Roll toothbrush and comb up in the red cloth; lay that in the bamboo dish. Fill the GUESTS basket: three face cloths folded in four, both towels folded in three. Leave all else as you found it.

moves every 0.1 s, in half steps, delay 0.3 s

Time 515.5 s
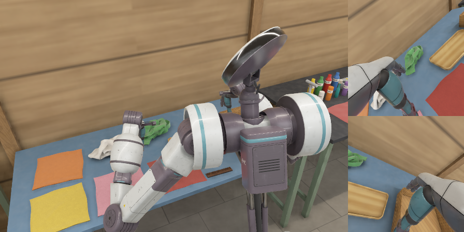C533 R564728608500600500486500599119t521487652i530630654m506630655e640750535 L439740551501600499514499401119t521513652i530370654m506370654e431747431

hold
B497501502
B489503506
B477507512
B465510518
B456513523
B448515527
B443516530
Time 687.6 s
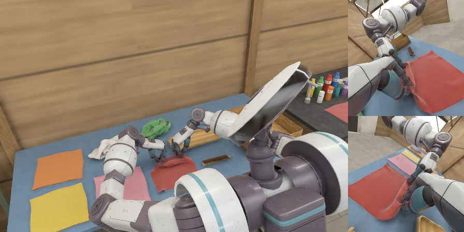C533 R492765553494600497408493461000t520551654i531564655m506562655e612716507 L464766541513599505409514462000t520451653i535439654m503439655e424722420

R497506508
L498502501
hold
hold
hold
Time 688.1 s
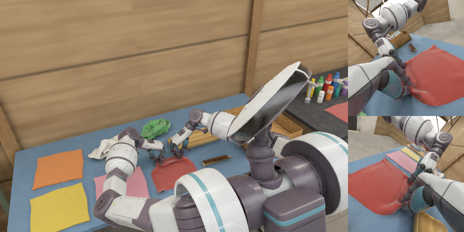C533 R490770557494600497408493461000t520551654i531564655m506562654e606717507 L462771545513599505409514461000t520451653i535439654m503439655e427722425

hold
hold
R500500500
hold
hold
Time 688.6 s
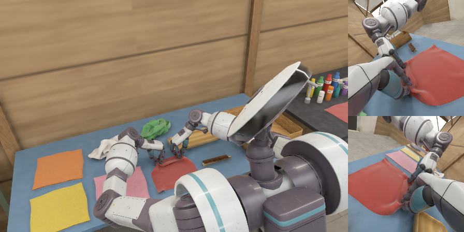C533 R490769557494600497408493461000t520551654i531564655m506562654e607717507 L462771545513599505409514461000t520451653i535439654m503439655e427722424

hold
hold
hold
hold
hold
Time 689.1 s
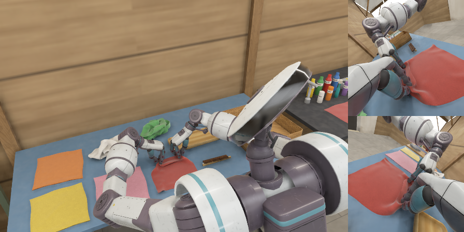C533 R490769557494600497408493461000t520551654i531564655m506562654e606717507 L462771545513599505409514461000t520451653i535439654m503439655e427722424

hold
hold
hold
hold
hold
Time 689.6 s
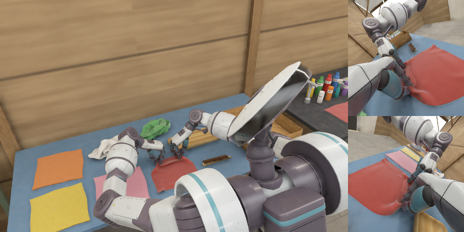C533 R490769557494600498408493461000t520551654i531564655m506562654e606717507 L462771545513599505409514461000t520451653i535439654m503439655e427722424

hold
hold
hold
hold
hold
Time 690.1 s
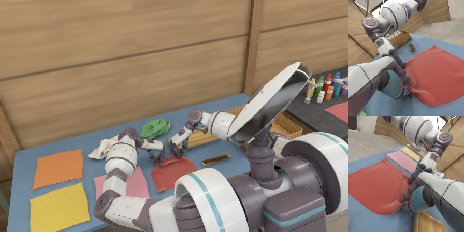C533 R490769557494600498408493461000t520551654i531564655m506562654e606717507 L462771545513599505409514461000t520451653i535439654m503439655e427722424

hold
hold
hold
hold
hold
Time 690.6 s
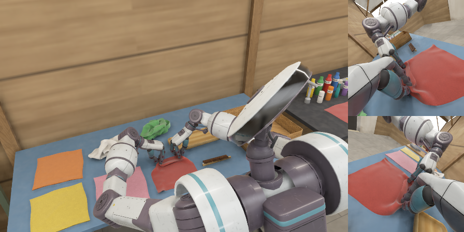C533 R490769557494600498408493461000t520551654i531564655m506562654e606717507 L462771545513599505409514461000t520451653i535439654m503439655e427722424

hold
hold
hold
hold
hold
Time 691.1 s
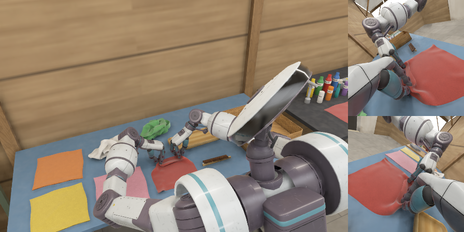C533 R490769557494600498408493461000t520551654i531564655m506562654e606717507 L462771545513599505409514461000t520451653i535439654m503439655e427722424

hold
hold
hold
hold
hold
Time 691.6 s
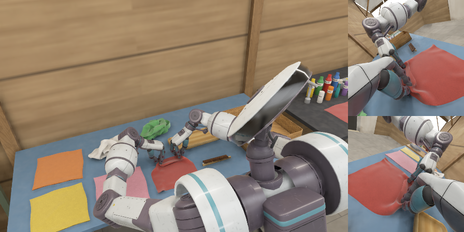C533 R490769557494600498408493461000t520551654i531564655m506562654e606717507 L462771545513599505409514461000t520451653i535439654m503439655e427722424

hold
hold
hold
hold
hold
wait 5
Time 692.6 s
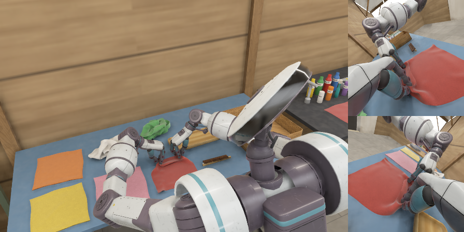C533 R490769557494600498408493461000t520551654i531564655m506562654e606717507 L462771545513599505409514461000t520451653i535439654m503439655e427722424

hold
hold
hold
hold
hold
hold
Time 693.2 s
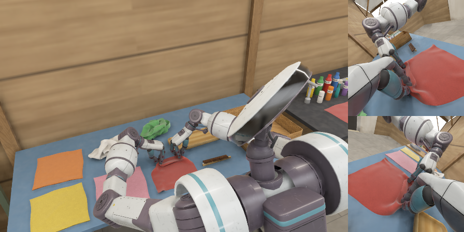C533 R490769557494600498408493461000t520551654i531564655m506562654e606717507 L462771545513599505409514461000t520451653i535439654m503439655e427722424

hold
hold
hold
hold
hold
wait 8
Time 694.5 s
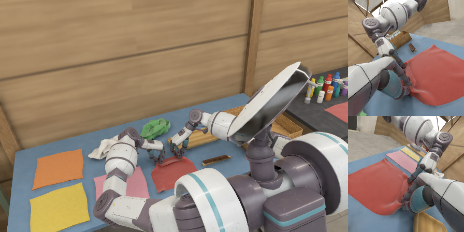C533 R490769557494600498408493461000t520551654i531564655m506562654e606717507 L462771545513599505409514461000t520451653i535439654m503439655e427722424

hold
hold
hold
hold
hold
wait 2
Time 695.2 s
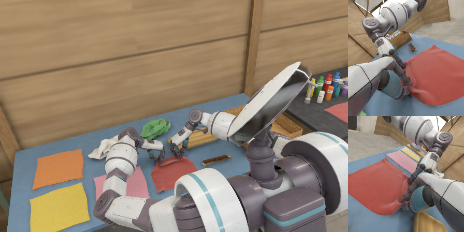C533 R490769557494600498408493461000t520551654i531564655m506562654e606717507 L462771545513599505409514461000t520451653i535439654m503439655e427722424

hold
hold
hold
hold
hold
hold
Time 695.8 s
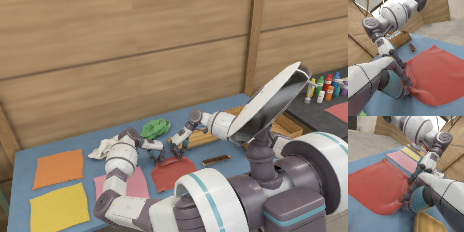C533 R490769557494600498408493461000t520551654i531564655m506562654e606717507 L462771545513599505409514461000t520451653i535439654m503439655e427722424

hold
hold
hold
hold
hold
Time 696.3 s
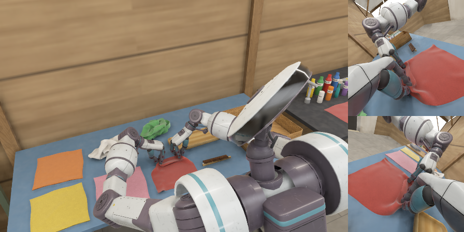C533 R490769557494600498408493461000t520551654i531564655m506562654e606717507 L462771545513599505409514461000t520451653i535439654m503439655e427722424

hold
hold
R499502503 L499500503
R498502505 L498502505
R497504508 L497504508
R498506510 L495506509
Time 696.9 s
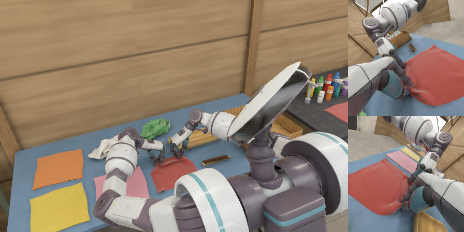C533 R490769557494600498408493461000t520551654i531564655m506562654e606717507 L462771545513599505409514461000t520451653i535439654m503439655e427722424

R498506510 L495506509
R497504508 L495504509
R496504506 L497502508
R498502505 L498502505
hold
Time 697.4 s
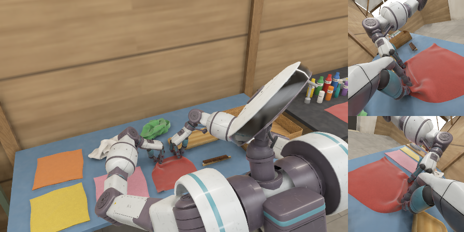C533 R490771559494600497408493461000t520551654i531564655m506562654e604717508 L461772547513599505409514461000t520451653i535439654m503439655e429721427

L500502500
hold
hold
R505500502t505534484i497475488 L495500498t505467486i494517492m504511494
R509500505t503518492i498491496m500502498 L489500496t503483493i495506497m502500498
R511500506t501484500i499518501m499522501 L489500494t502515500i498480502m501475502
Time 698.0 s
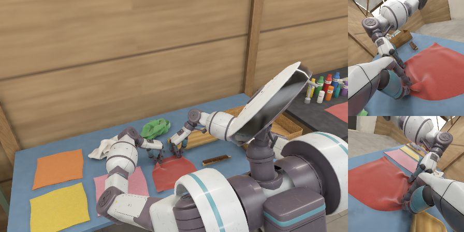C533 R489771560494600497408493461000t520551654i531564655m506562654e603717508 L461772548513599505409514461000t520451653i535439654m503439655e429721428

R513500505t502466501i499536500m499537502 L489500494t503534501i501462501m501457501
R513500505t502456501i499538499m500539500 L489500494t503540502i499465500m502463500
R511500504t500469500i499525498m500524499 L489498496t500530500i499476499m502482498
R509500505t500486498i500511498 L489502496t500521499i499490499m500494498
R509500505t500497499 L488504497t499513499
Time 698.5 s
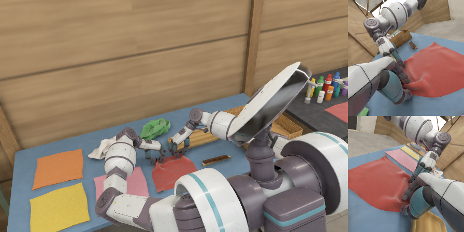C533 R492771561494600498408493461037t522531654i530588657m505590656e604717508 L458772547513599505409514461039t522469654i531411656m505407657e428721427

R509500505 L487504495t500509498
R511500504 L489504494
R511500504 L489504494t500502499
R511500506 L489502494
R509500505498500501500 L489502494t500499501
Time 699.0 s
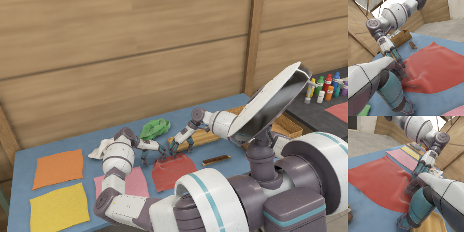C533 R494771562494600498408493461076t521510653i530606654m506606655e606716508 L456772546512599505409513461080t521494652i530395655m506395655e427721426

R509500505i500499500 L489502496t500499501
Lt500498501
Lt500499501
Lt499499500
Lt499498500
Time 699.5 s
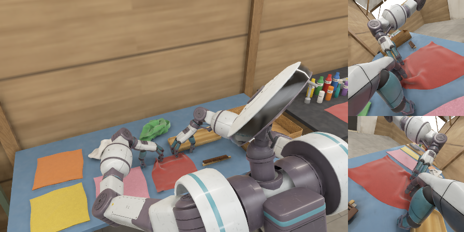C533 R497771564493600497408493461076t521510653i530606654m506606655e608716508 L453772545512599505409513461078t522493653i529395655m506394655e426720425

R500498500 L500502500
R503484501 L498488501501500497500
R503468503 L497472499t500498500
R506452504502500499500e514476511 L493452499
R510444502501502497500 L489442494
R515442504501506497500 L482438488498498501500
R519448503499510498500 L476440484496496502500e470472487
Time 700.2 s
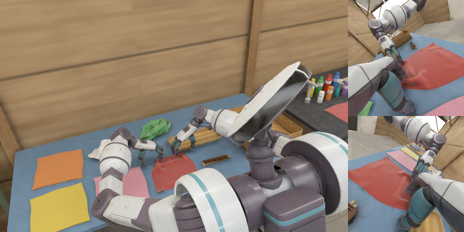C533 R497767564493600497408493461075t521510653i530605654m506606655e609715508 L452769545513599505409514461076t521491653i529395655m506394655e425720424

R523452503501516497500 L470440481497492503500
R525456502500520496500 L465444476496490506500
R528462499500524496500 L464452472495490509500
R528470499501524497500 L465456474495488509500
R526480499501522497500 L467466475494488507500
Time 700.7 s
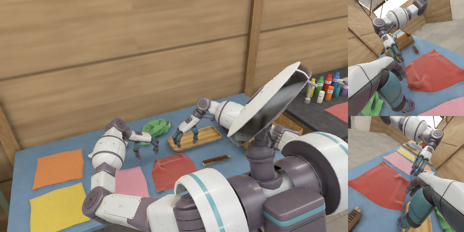C533 R502753565496600499405496468075t521510653i530605654m506606655e616710511 L447753541511599505410512458075t521490653i529395655m506394655e418713421

R522486501500520496500 L471474478496490506500
R517490499500516496500 L478482484496492506500
R513494499499512498500e522490499 L484488488497494503500
R506498499500506500500 L493494494
L497498499
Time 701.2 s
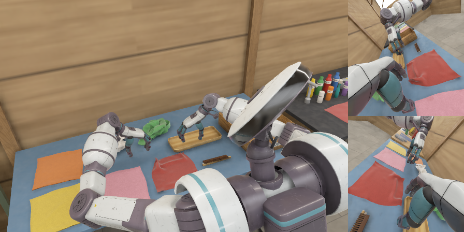C533 R509745565500600500401500489075t521510653i530605654m506606655e627707510 L437742534503600501415503448075t521490653i529395655m506394655e411708414

hold
hold
R505500498500508500500t500503500i500497500m500498500
R514500496500518500500t500506500i500494500m500495500
R522500495500524500500t500509500i500491500m500491500
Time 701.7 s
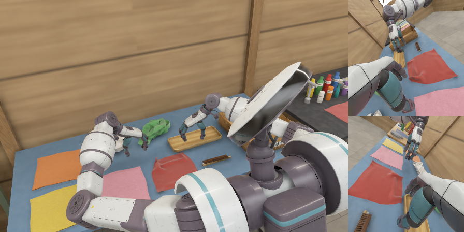C533 R511745564500600500400500495075t521510653i530605654m506606655e630706510 L435740533502600500416501446075t521490653i529395655m506394655e409707412

R526502491500528500500t500505500i500494500m500495500
R530504489500532500500t500504500i500495500m500495500
R528504490501534502500t500503500i500497500m500496500
R530506489501534502500t500503500m500496500
R529506487500536500500t500500501i500499500m500499500
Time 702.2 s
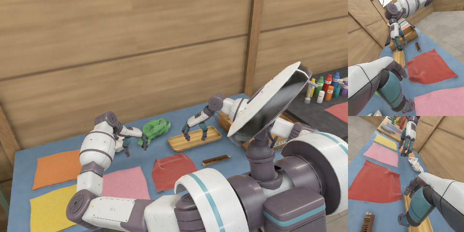C533 R515745563501600500401501512060t521517653i530597654m506599655e637707507 L435740533502600500416501446075t521490653i529395655m506394655e410707412

R531506486500536500500t500505500i500496500m500498500
R531508486500534500500t500501500i500499500m500499500
R530510484500534500500t500503499i500499500
R528510485500534500500t500499500i500502500
R530512484500534500500t499500500e528502483
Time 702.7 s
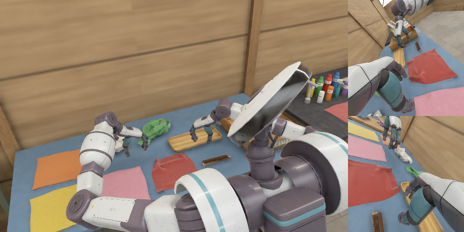C533 R523746560500600500410500544054t521520654i530594654m506595655e649708502 L435740533502600500416501446075t521490653i529395655m506394655e409707412

R530512484499534498500t500499500
R531518482499534498500
R531526482502534499500
R531532480502534499500
R530534478499534498500
